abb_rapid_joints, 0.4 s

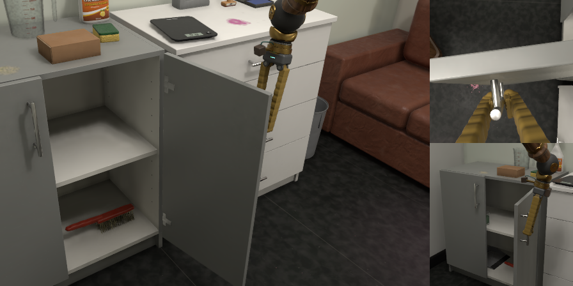R joints -29 45 91 13 53 -130, 778 489 717, -21 8 -97, 48 88 -3, 11. Camera -451 446 1392, 84 12 -52, 18 -98 7
MoveAbsJ [-29.3,45.4,91.0,12.5,52.7,-130.5], vmax, fine, tool0;
g_MoveTo 10.6;

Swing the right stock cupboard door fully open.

MoveAbsJ [-29.0,46.1,89.5,11.7,54.1,-131.3], vmax, fine, tool0;
g_MoveTo 0.0;
